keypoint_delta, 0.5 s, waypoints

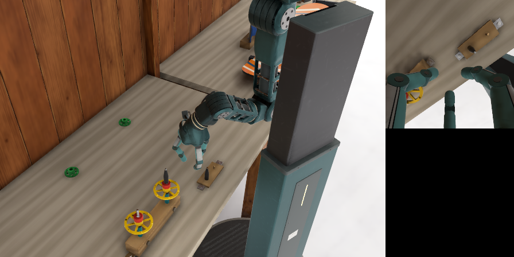R 15 905 944, 0 100 0, 98 0 -20, 44, tips 0 -30 152, 26 15 153, -26 15 152. Base. Camera 1855, 1 63 77, 100 -1 0

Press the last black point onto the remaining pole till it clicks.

R549559548495499500504499500t500500500i500500500m500500500 B500500500
